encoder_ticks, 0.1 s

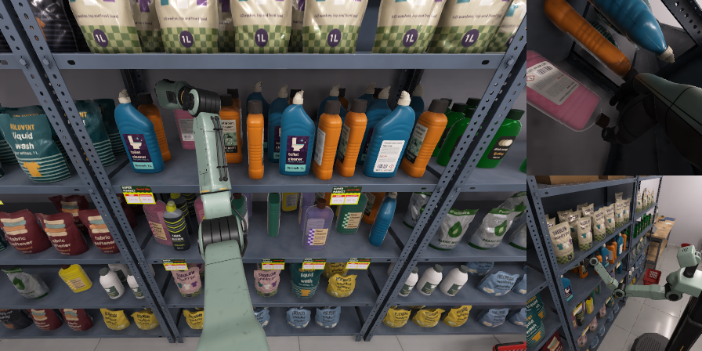R joints -14 71 75 31 -58 -108, 904 291 1376, 100 6 4, -6 100 0, 53, tips 19 20 149, 31 92 150, 8 92 150, -13 48 80. Torso joints 509. Base. Head 0 31. Camera 120 0 1513, 85 0 -52, 0 -100 0
1885,2853,2900,2405,1389,816,53,19,20,149,31,92,150,8,92,150,-13,48,80,509,0,0,2048,2048,2406

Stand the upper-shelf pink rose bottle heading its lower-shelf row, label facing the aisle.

1880,2884,2816,2398,1441,797,50,19,22,149,31,90,150,8,90,150,-13,48,80,509,0,0,2048,2048,2406
